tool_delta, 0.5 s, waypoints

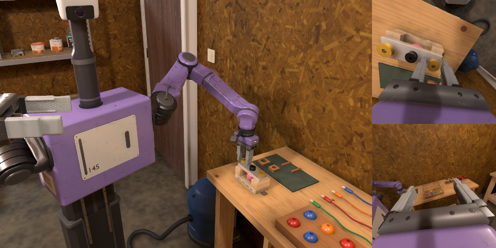R -214 186 452, 97 7 22, 23 -4 -97, 94. L 236 670 1078, 0 100 0, -59 0 81, 37. Base. Camera 757, -1 42 91, 100 2 0

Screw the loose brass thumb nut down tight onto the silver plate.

R500500500500500500500 L499500500500500357500 B500500500
